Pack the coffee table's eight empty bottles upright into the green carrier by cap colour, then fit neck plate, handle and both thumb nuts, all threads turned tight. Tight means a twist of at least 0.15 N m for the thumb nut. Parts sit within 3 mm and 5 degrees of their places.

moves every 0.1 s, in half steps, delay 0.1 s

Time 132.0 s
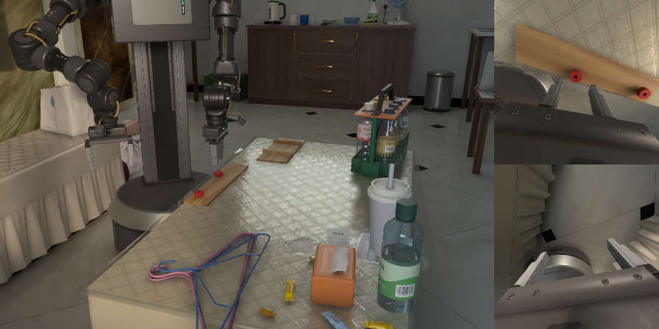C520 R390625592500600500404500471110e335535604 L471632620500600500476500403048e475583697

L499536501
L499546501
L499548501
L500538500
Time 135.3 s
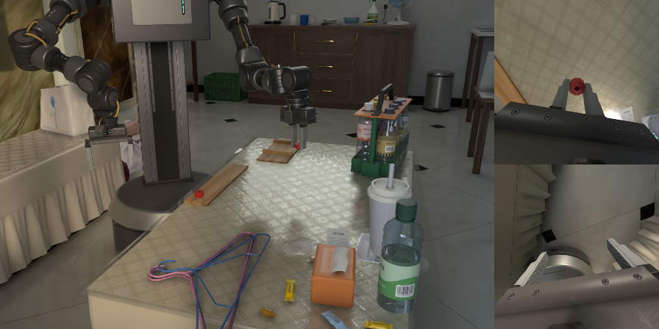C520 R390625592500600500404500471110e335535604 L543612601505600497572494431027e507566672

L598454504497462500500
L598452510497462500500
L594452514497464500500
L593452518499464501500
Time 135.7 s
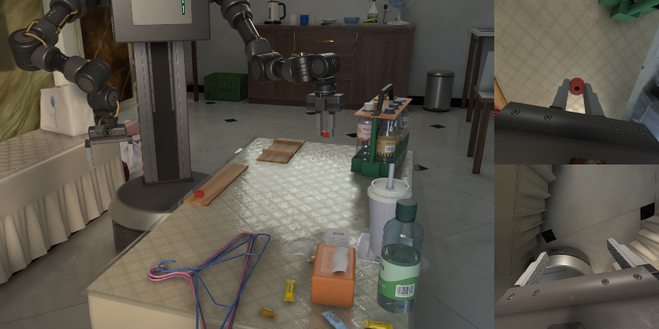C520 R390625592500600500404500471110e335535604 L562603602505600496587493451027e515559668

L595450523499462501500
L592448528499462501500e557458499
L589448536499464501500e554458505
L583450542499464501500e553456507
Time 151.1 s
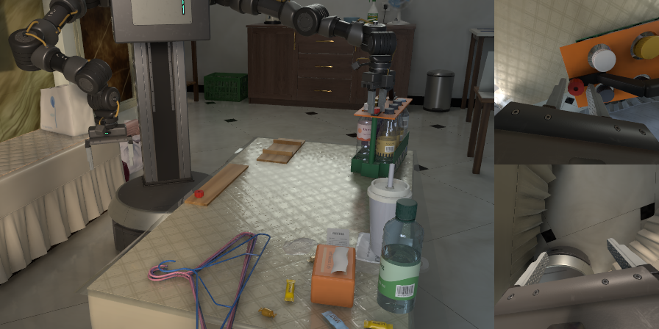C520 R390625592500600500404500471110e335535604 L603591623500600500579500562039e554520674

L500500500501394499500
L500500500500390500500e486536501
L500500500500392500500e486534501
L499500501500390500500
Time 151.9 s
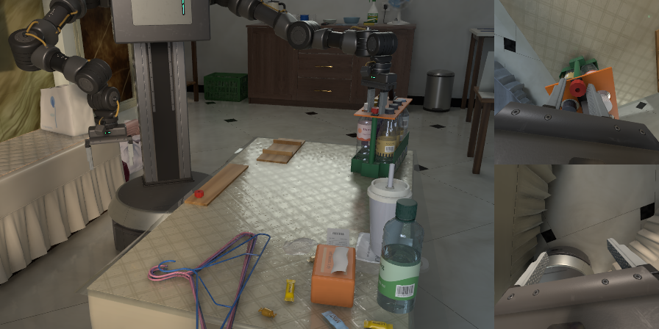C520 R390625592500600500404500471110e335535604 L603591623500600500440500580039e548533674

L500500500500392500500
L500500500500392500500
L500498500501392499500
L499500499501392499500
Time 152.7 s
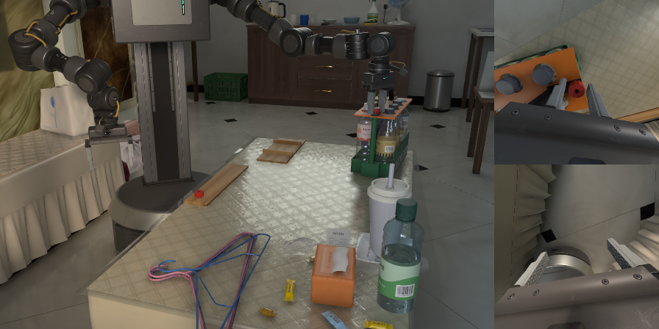C520 R390625592500600500404500471110e335535604 L603591623500600500429500429039e542537670

L500500500501390499500
L500500500500392500500
L500500500499392499500
L500500500501392499500e498462475
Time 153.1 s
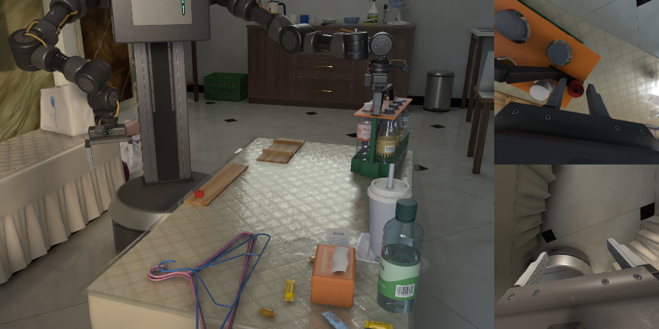C520 R390625592500600500404500471110e335535604 L603591623500600500493500400039e542534667

L499500501500392500500
L500498500500392500500
L500498500500392500500
L500498500500392500500
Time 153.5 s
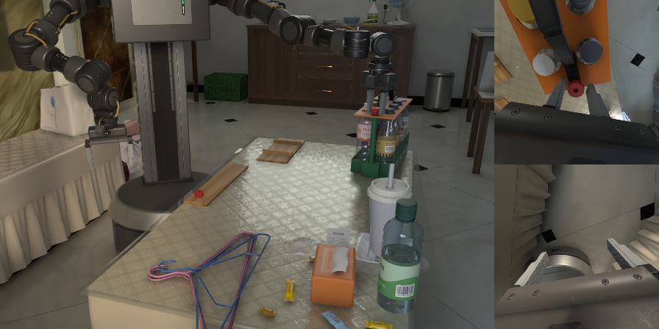C520 R390625592500600500404500471110e335535604 L603591623500600500574500433039e542523661

L499500501501392499500
L500498500501392499500e501486496
L500498500500390500500e497504500
L501500501500390500500
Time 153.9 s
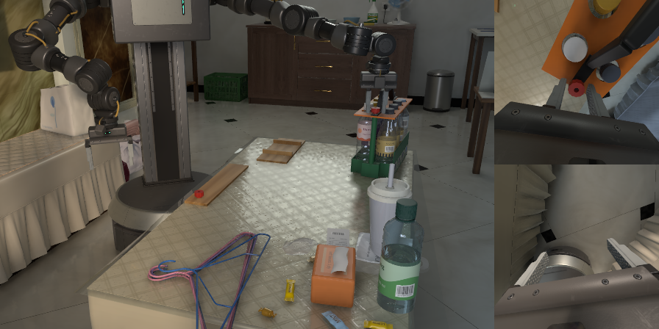C520 R390625592500600500404500471110e335535604 L603591623500600501600500497039e543519660

L500500500500392500500e501502501
L501498499499400499500
L500500500500436500500
L500500500500476500500
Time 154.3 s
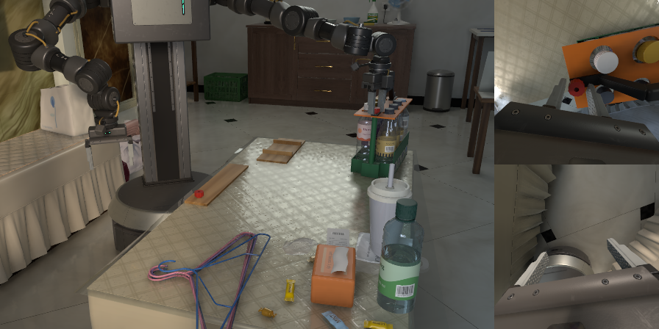C520 R390625592500600500404500471110e335535604 L603591623500600500568500573039e543519660

hold
hold
L500498500500500500483
hold
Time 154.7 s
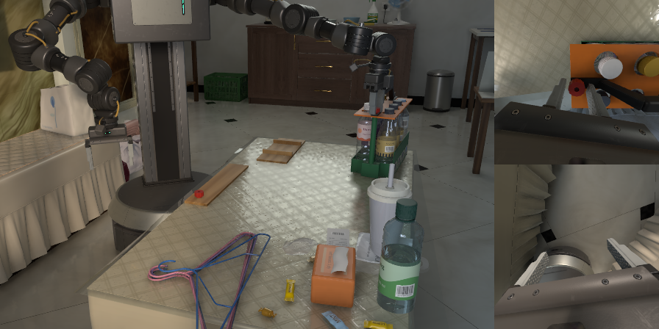C520 R390625592500600500404500471110e335535604 L603591623500600500565500576039e543519660

hold
hold
L500500500500508500500
L500500500500546500495
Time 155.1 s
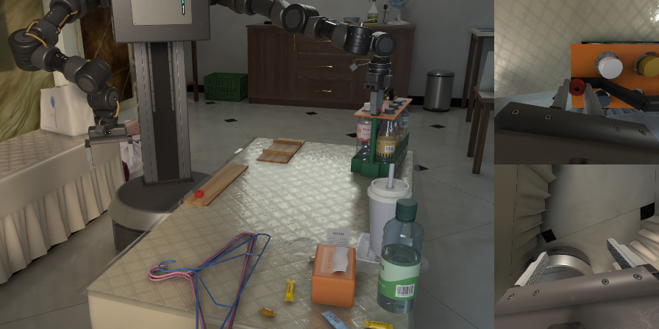C520 R390625592500600500404500471110e335535604 L603591623500600500565500576026e543519660

L500500500500588500500e495528506
L500500500500608500500
L500500500500610500500
L501500501500612500500
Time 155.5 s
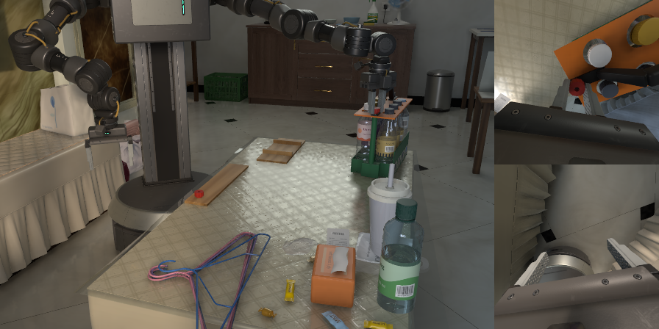C520 R390625592500600500404500471110e335535604 L603591622500600500597500523026e542525662

L501500501500612500500
L501500501500612500500e497544527
L501500501500612500500
L500500503500612500500
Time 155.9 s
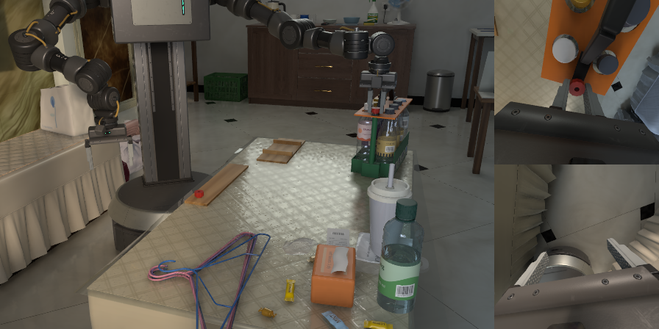C520 R390625592500600500404500471110e335535604 L603591622500600500583500444026e541534667

L500500503500612500500
L501500501500612500500
L501500501500612500500
L501500501500612500500
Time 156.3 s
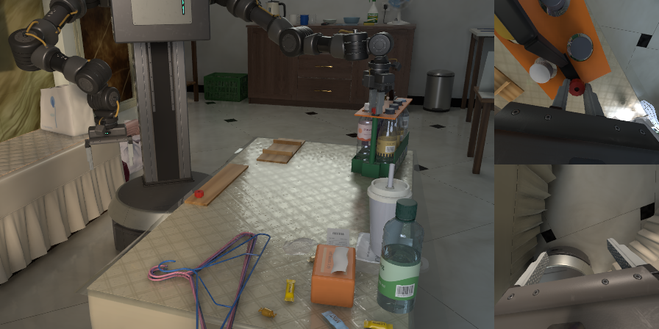C520 R390625592500600500404500471110e335535604 L603591623500600500525500403026e542537670

L501500501501612499500
L503500500501612499500
L503500500501612499500
L503500500501612499500
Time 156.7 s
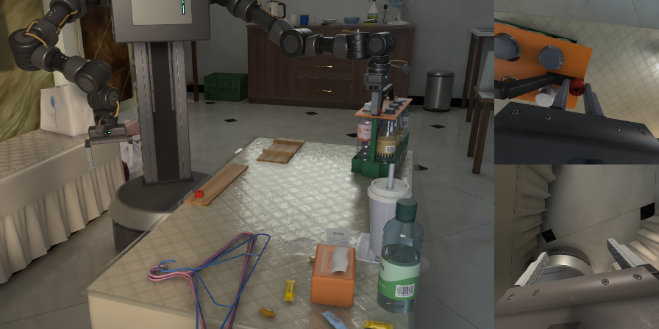C520 R390625592500600500404500471110e335535604 L603591623500600500437500422026e544538673

L501500499501612499500
L501500499501612499500
L501498499500612500500
L500498497500610500500
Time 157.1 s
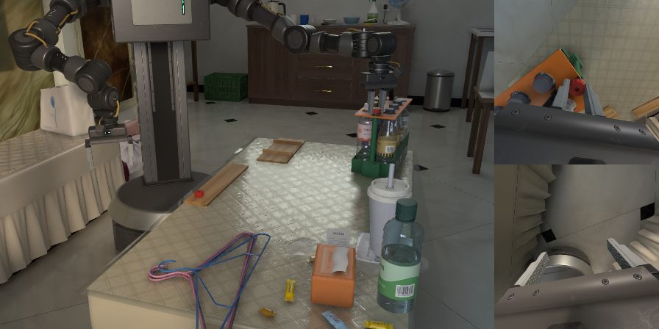C520 R390625592500600500404500471110e335535604 L603591623500600500400500493026e548533674

L500498497500614500500
L499498499500612500500
L499498499500612500500
L497498497500612500500
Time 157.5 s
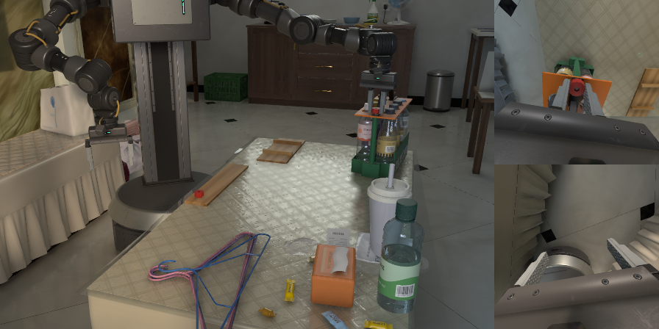C520 R390625592500600500404500471110e335535604 L603591623500600500427500569026e552524674

L497498497500612500500
L497498497500610500500
L499498499500612500500
L497498500500610500500e500500500
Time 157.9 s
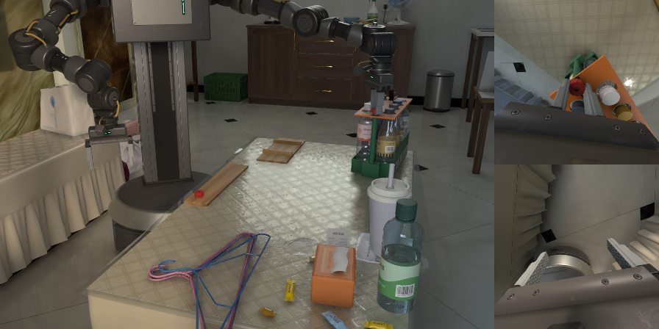C520 R390625592500600500404500471110e335535604 L603591623500600500492500600026e554520674

L497498500500612500500
L499498499500612500500
L500498500500604500500e501496499
L500498500500566500500
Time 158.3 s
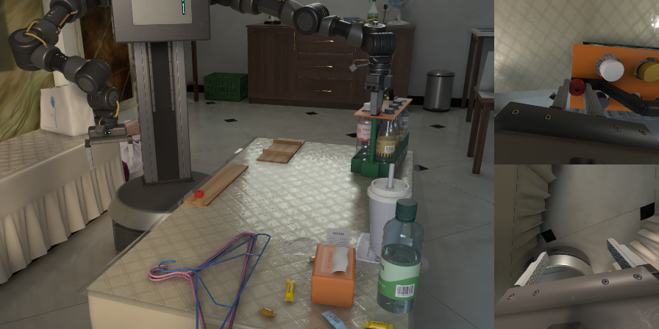C520 R390625592500600500404500471110e335535604 L603591623500600500574500567026e554518673

L501498501500526500500
hold
hold
L501498501500500500513
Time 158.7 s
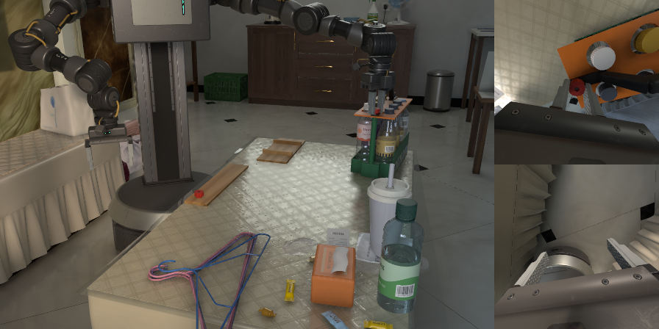C520 R390625592500600500404500471110e335535604 L603591622500600500586500551026e554518673

hold
hold
L499500501500498500500
L497500500500496500500
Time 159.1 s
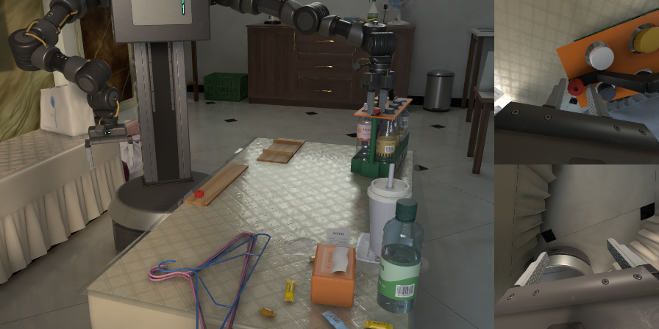C520 R390625592500600500404500471110e335535604 L603591623500600500586500551039e554518673

L499500499500484500500
L499500499500466500500
L499502499500434500500e496516502
L500502500500408500500
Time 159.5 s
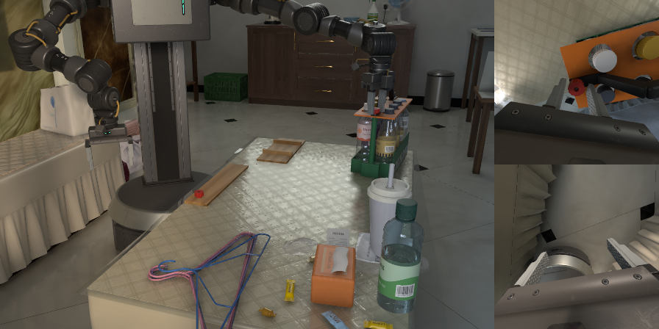C520 R390625592500600500404500471110e335535604 L603591623500600500575500566039e554520674

L500500500500396500500
L500498500500394500500e490528502
L499500501500394500500
L500500500500394500500
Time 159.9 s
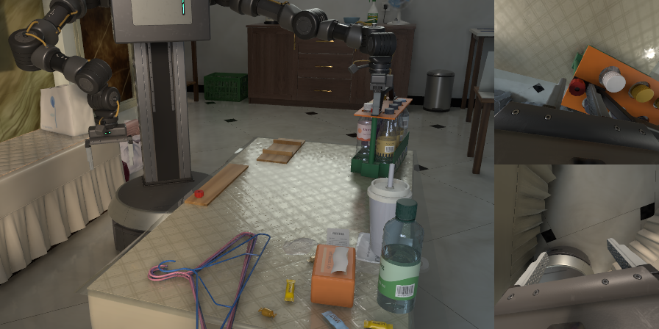C520 R390625592500600500404500471110e335535604 L603591623500600500509500600039e552526674

L500500500500392500500
L499500499500394500500
L500500500500394500500
L500500500501392499500
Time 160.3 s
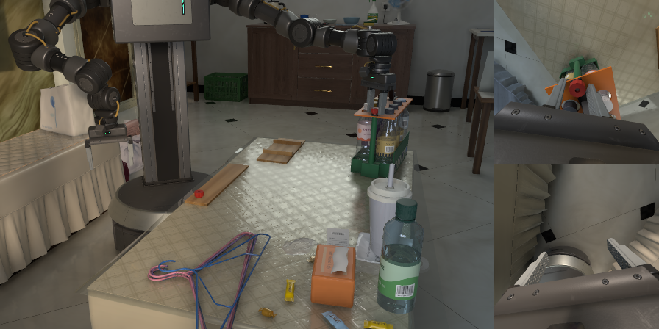C520 R390625592500600500404500471110e335535604 L603591622500600500435500576039e548532674

L499500501501392499500
L499500501500394500500
L500500500500392500500
L500500500500394500500
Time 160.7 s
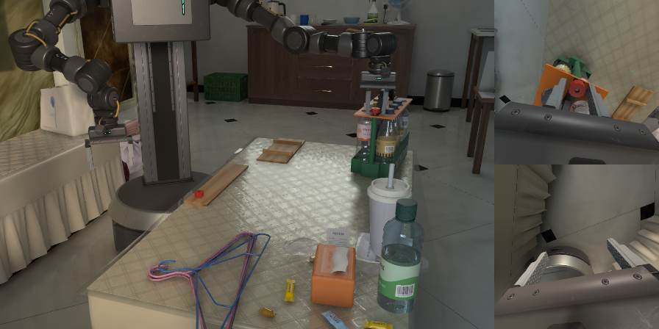C520 R390625592500600500404500471110e335535604 L603591623500600500401500516039e545537673

L499500499500394500500
L500500500501392499500
L500500500501394499500
L500500500500394500500
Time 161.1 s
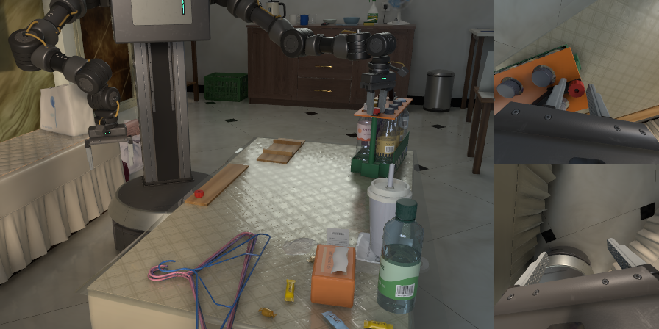C520 R390625592500600500404500471110e335535604 L603591623500600500420500441039e543538672

L500498500500394500500
L500498500500394500500e497478479
L500500500501394499500
L500500500501394499500
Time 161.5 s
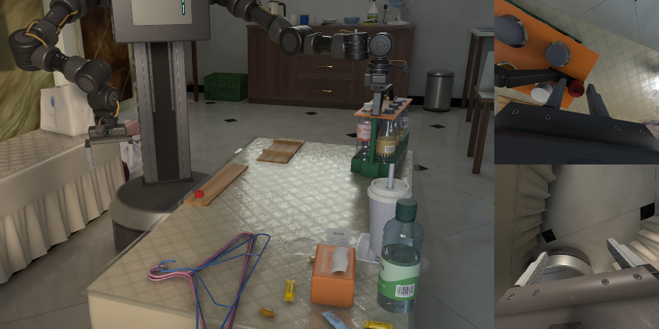C520 R390625592500600500404500471110e335535604 L603591623500600500486500401039e542536668

L500500500500394500500
L500498500500394500500
L500498500501394499500
L500498500501394499500
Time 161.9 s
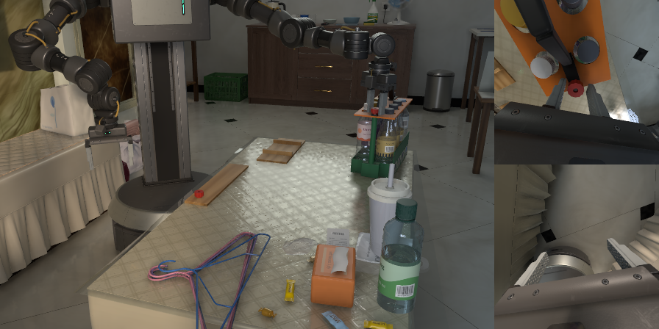C520 R390625592500600500404500471110e335535604 L603591622500600500561500421039e542528663

L500498500500394500500
L500500500500394500500
L500500500500394500500e500492497
L500498500500392497500
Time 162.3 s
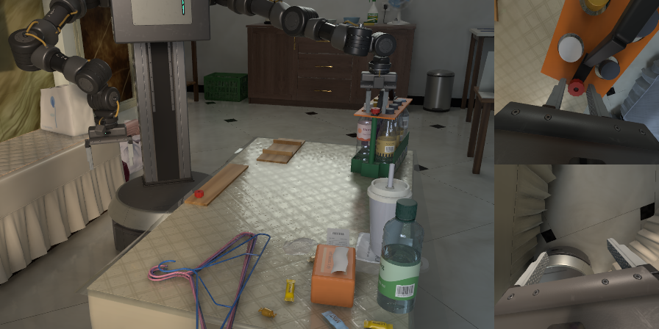C520 R390625592500600500404500471110e335535604 L603591623500600500599500487039e543519660

L500500500501394499500e497504500
L500500500500394500500
L500500503500392500500e499504501
L500498500499400499500e497508500
